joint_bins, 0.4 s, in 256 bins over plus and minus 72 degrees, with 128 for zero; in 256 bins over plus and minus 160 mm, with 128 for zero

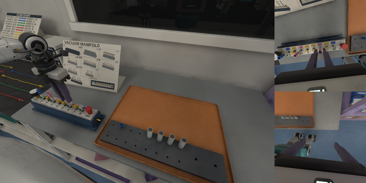R joints 4 133 27 109 -39 99 -148, 307 -316 405, 0 0 -100, 0 -100 0, 128. L joints 61 97 -62 106 -87 89 19, 338 516 136, 0 0 -100, 14 -99 0, 24. Torso joints 358. Base. Head 27 42. Camera 145 38 534, 66 34 -67, 45 -89 0

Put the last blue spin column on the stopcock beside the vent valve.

128 128 128 128 128 128 128 255 129 128 129 128 128 130 128 43 128 128 128 128 128 128
